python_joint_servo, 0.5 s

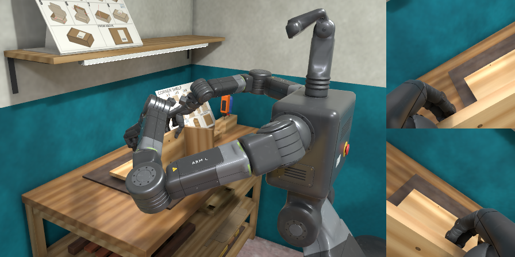R joints 96 28 -92 101 58 -74 77, 531 -46 213, 0 7 -100, 100 4 0, 10, tips 15 36 122, 24 60 122, 7 60 123, -10 43 55, -22 42 51. L joints 64 41 -52 109 49 -84 59, 526 147 215, 1 -20 -98, -100 -2 -1, 9, tips 14 -34 123, 22 -59 123, 6 -58 124, -10 -43 56, -22 -42 51. Torso joints 313. Base. Camera -202 961 689, 51 -79 -34, -84 -55 3
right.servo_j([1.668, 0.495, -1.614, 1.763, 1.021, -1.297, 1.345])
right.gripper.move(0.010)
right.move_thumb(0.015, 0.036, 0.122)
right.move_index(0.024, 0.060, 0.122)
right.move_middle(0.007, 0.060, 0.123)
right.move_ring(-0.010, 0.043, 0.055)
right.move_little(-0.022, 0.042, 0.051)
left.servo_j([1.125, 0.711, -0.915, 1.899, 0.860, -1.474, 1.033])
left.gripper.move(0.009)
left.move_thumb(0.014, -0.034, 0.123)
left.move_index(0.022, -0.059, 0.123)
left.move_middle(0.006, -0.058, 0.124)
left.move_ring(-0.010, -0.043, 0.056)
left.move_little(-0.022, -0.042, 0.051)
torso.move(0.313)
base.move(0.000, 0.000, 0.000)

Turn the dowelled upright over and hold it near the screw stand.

right.servo_j([1.693, 0.545, -1.647, 1.966, 0.653, -1.324, 1.551])
right.gripper.move(0.000)
right.move_thumb(0.022, 0.082, 0.092)
right.move_index(0.021, 0.041, 0.116)
right.move_middle(0.005, 0.033, 0.109)
right.move_ring(-0.010, 0.044, 0.055)
left.servo_j([1.067, 0.783, -0.901, 2.096, 0.570, -1.344, 1.123])
left.gripper.move(0.000)
left.move_thumb(0.023, -0.083, 0.090)
left.move_index(0.020, -0.043, 0.117)
left.move_middle(0.004, -0.032, 0.109)
left.move_little(-0.021, -0.042, 0.051)
